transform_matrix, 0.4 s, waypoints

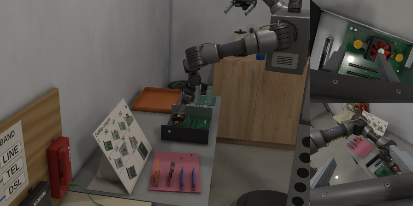R 331 24 668, 26 83 -50, 95 -30 -1, 110. L 563 176 124, 32 9 -94, 33 -94 2, 62. Base. Camera -127 1975 893, 40 -85 -35, -90 -43 1
right matrix: 0.157 0.953 0.257 0.331 0.473 -0.301 0.828 0.024 0.867 -0.009 -0.498 0.668; gripper: 0.110
left matrix: 0.888 0.329 0.320 0.563 0.316 -0.944 0.094 0.176 0.334 0.017 -0.943 0.124; gripper: 0.062
base: 0.000 0.000 0.000

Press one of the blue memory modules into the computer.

right matrix: 0.157 0.953 0.257 0.331 0.474 -0.302 0.828 0.024 0.867 -0.008 -0.499 0.668
left matrix: 0.762 0.599 0.246 0.516 0.581 -0.800 0.148 0.265 0.285 0.031 -0.958 0.132; gripper: 0.049
